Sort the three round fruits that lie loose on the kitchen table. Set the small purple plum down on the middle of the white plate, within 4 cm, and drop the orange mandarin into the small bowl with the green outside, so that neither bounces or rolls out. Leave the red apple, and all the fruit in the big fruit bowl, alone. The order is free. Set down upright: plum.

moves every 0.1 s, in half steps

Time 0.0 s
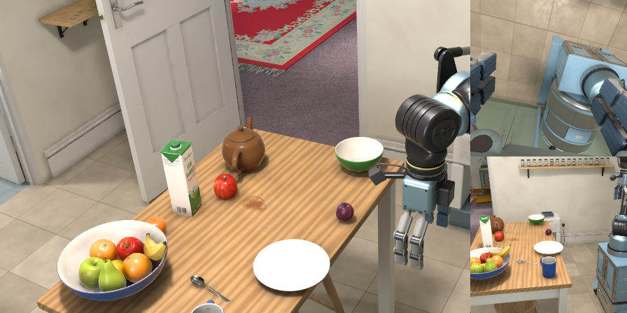C532 R564706487500600499555501583120

R502498500500500500462
R501502508
R499506524
R496514551
R493520577
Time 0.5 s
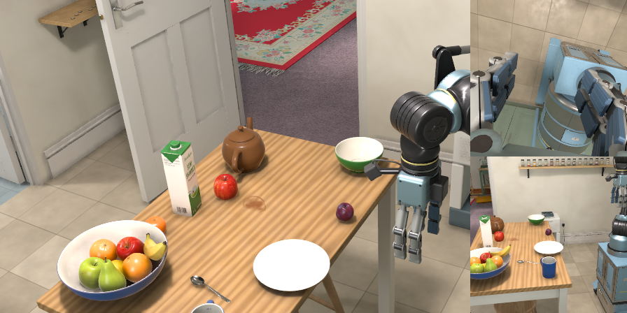C532 R563708496500600499555501584082

R491524596
R489528602
R489528602
R489528602
R489530602
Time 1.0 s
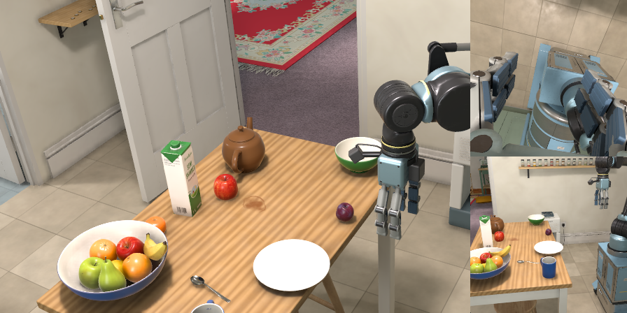C532 R559716523500600498555502583082

R489532602
R489532602
R489532602
R489532602
R489534602
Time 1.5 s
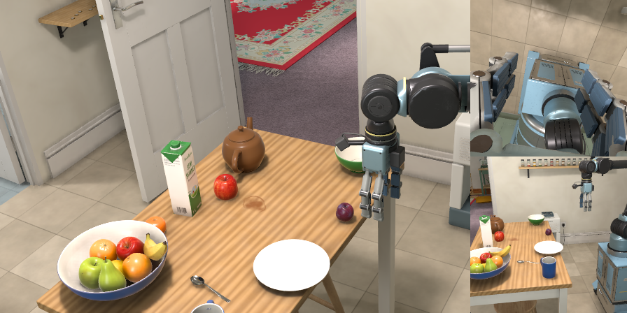C532 R556724548500600497555502583082

R489536602
R487536600
R487536600
R489538600
R489542600504500500500
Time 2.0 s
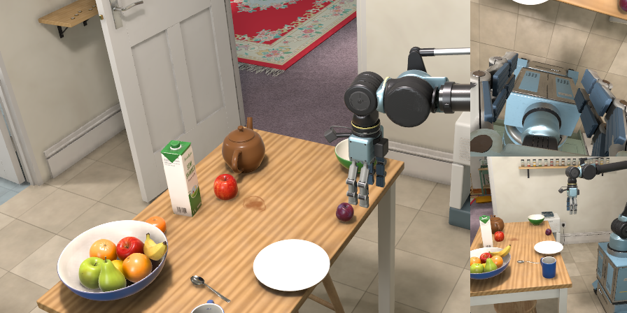C532 R552736578500600498555502583082

R489544598
R489546598
R489548596
R488550594
R488554592
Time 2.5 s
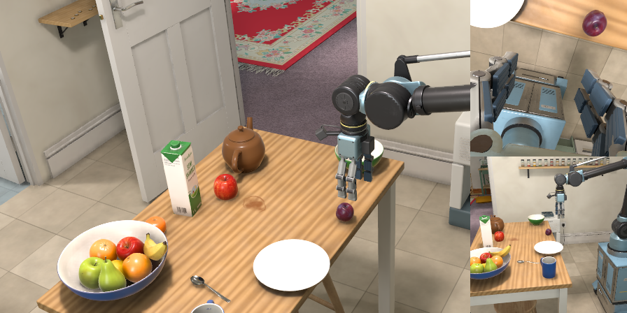C532 R549749603500600498555502583082

R490560588
R489564584
R490564576
R493562561
R495550543
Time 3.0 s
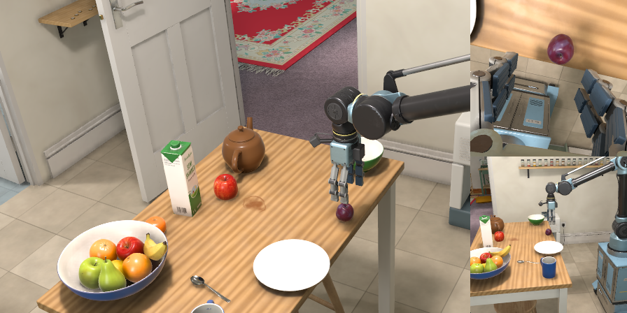C532 R546767623500600499555501584082

R497534527
R499518512
R500506504502500500500
hold
hold
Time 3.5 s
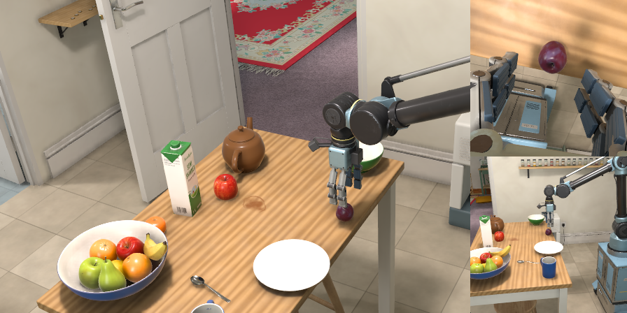C532 R546771626500600500555500584082

hold
hold
R502496498
R504494498
hold
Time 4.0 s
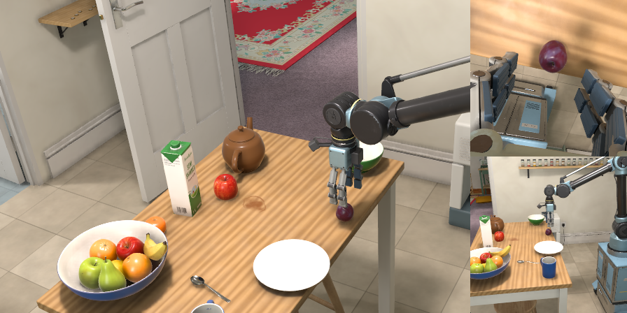C532 R546770625500600500555500584082

hold
R500500500
R499506506
R495514513
R495532513
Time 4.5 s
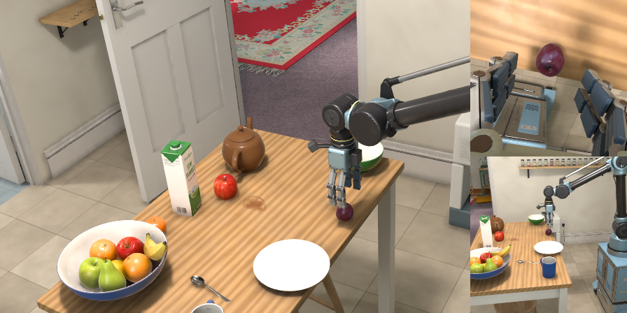C532 R546772627500600500555500584082

R499548506
R500554502
R500550500
R502542500
R502532500
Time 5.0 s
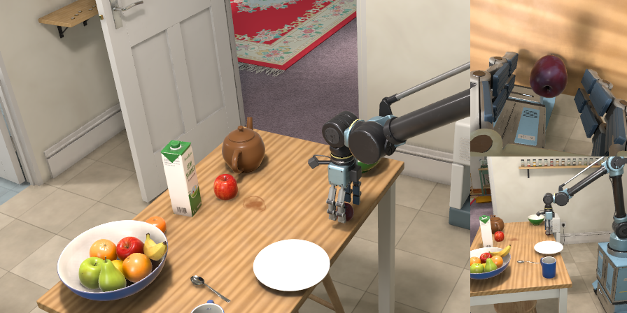C532 R545786628500600500555500584082

R502522500
R502512498
hold
hold
R502498500500500500461
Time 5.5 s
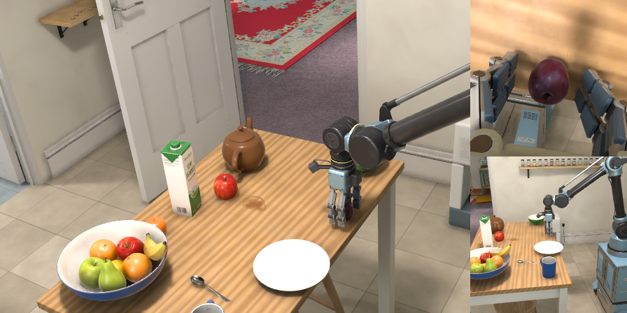C532 R545789628500600500555500584082

hold
hold
hold
hold
hold
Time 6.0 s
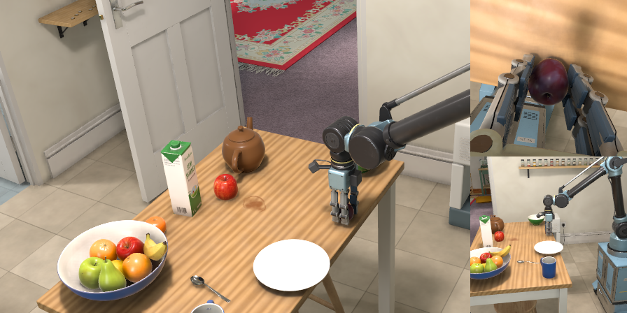C532 R545789628500600500555500584044

R500498500500500500495
hold
hold
hold
hold
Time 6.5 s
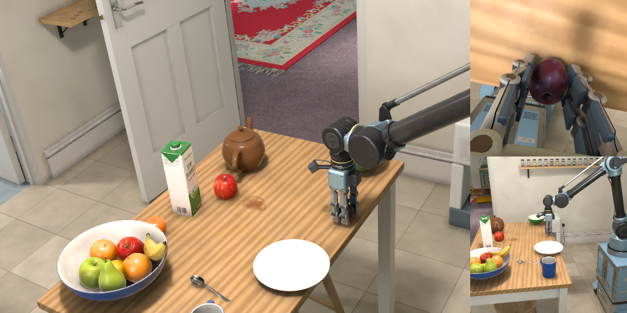C532 R545789628500600500555500584041

hold
R502480498
R500458496
R495428491
R486410481
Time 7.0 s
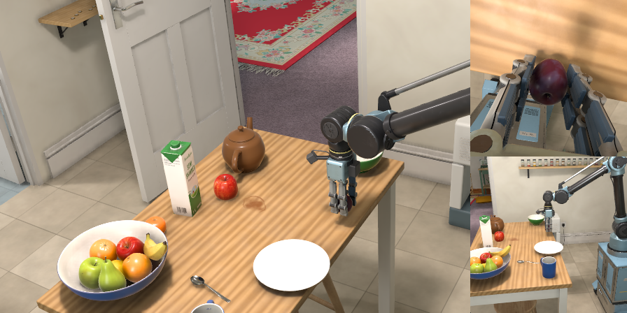C532 R544779627500600500555500584041

R470412463
R454426445
R442454428
R433478419
R428492417500500502500
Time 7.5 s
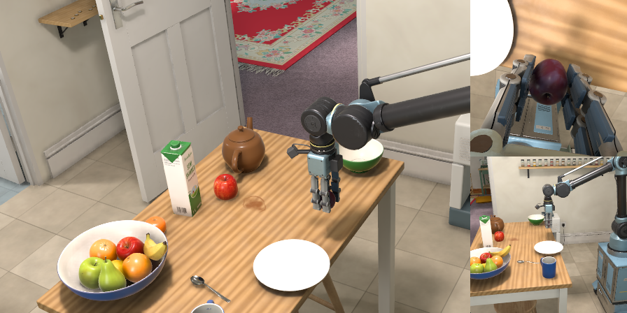C532 R529765610501600500555500583041

R428496415
R428500415
R426504416
R428514417
R435528423
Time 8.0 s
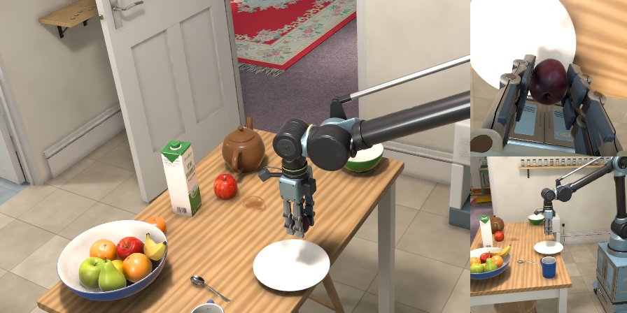C532 R510768588500600501555499583041

R449546439
R465556458
R481548478
R495532492
R500514498
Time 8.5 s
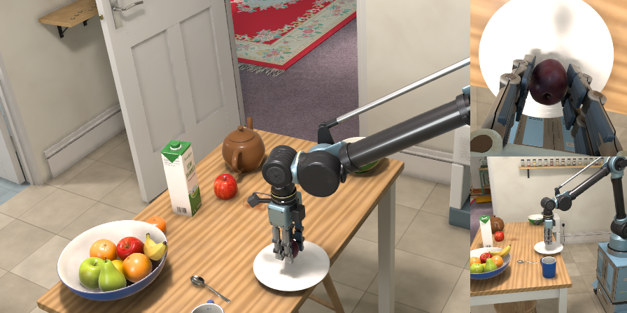C532 R504780581500600500555500583041

hold
R502498498
hold
hold
hold
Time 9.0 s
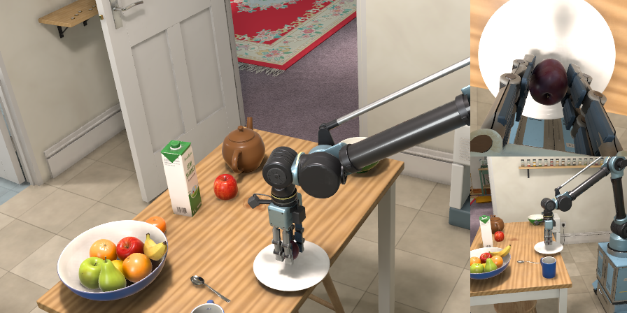C532 R504780581500600500555500583041

R502510496
R503524494
R502530496
R502526498
R502518498
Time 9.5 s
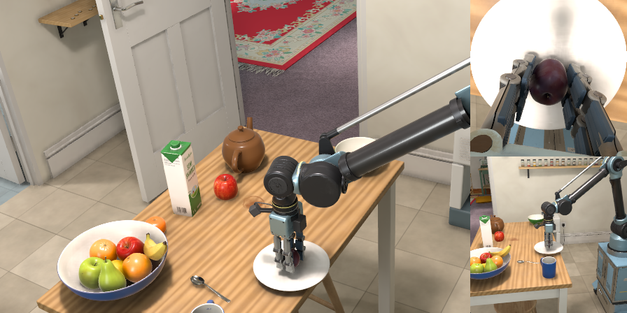C532 R504787580500600500555500583041

R502510498
hold
R502500500
R502498500
hold
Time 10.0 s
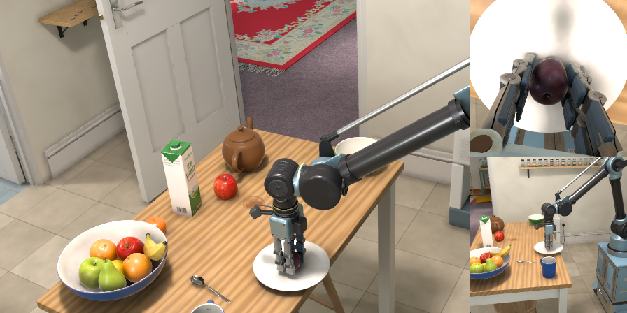C532 R504788580500600500555500583041

R502498500500500500527
hold
hold
R500498498
hold
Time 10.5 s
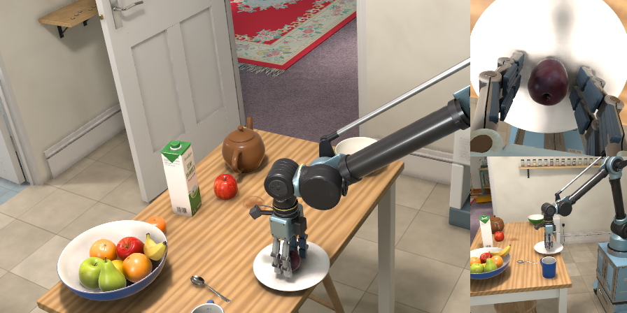C532 R504788580500600500555500583068

hold
hold
R502480500
R500460500
R491434505
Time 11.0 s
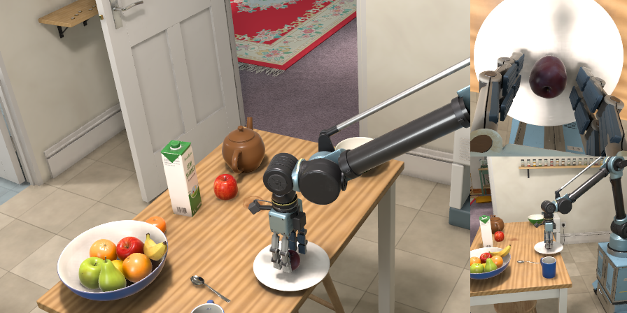C532 R503783580500600500555500584068

R477418513500502500526
R456420525500516502500
R436436535501530506500
R418462543499536506500
R413482548499538506500
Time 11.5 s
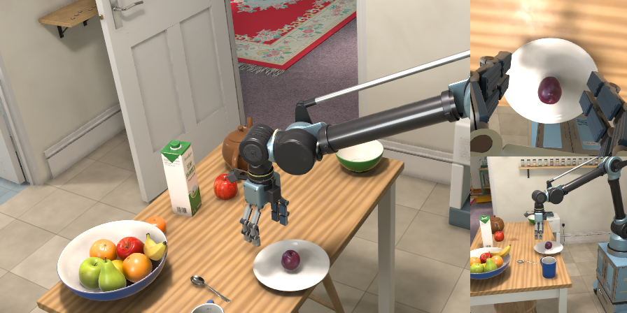C532 R488767589497600499571502570094

R407496553499538508500
R409498552501538508500
R407500553501538508500
R407498551499538508500
R407498553499538508500
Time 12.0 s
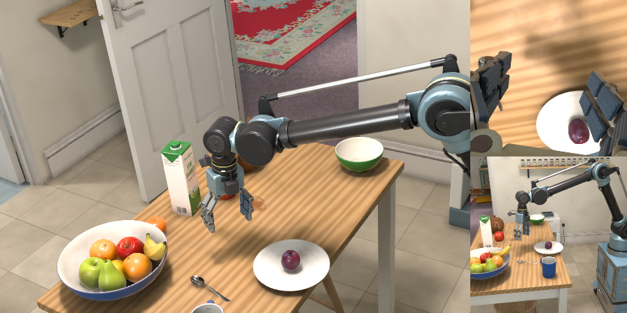C532 R463766602492600500591507541094

R407500553501538508500
R409500552501538508500
R409500552501536508500
R407500553501536508500
R407500551499538508500
